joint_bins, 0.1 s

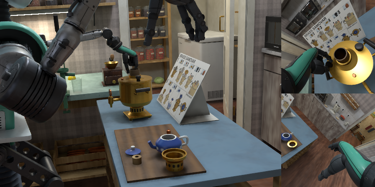R joints 0 82 57 106 89 -104 10, 366 -470 467, 1 0 -100, 100 1 1, 96, tips 15 -12 123, 21 106 124, 4 106 125, -13 107 122, -28 104 102. L joints 77 63 -64 76 76 -60 5, 620 408 219, 0 1 -100, -99 12 0, 0, tips 2 -38 124, 27 -60 125, 7 -44 70, -10 -42 62, -21 -41 56. Torso joints 264. Base. Camera -4 -1128 546, 39 88 -26, 91 -41 -5

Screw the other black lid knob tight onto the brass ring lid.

128 128 128 128 128 128 128 255 128 128 128 128 128 128 128 128 128 128 128 128 128 128 128 128 128 128 129 128 128 128 11 128 129 128 128 127 128 128 128 128 128 128 128 128 128 128 128 128 128 128
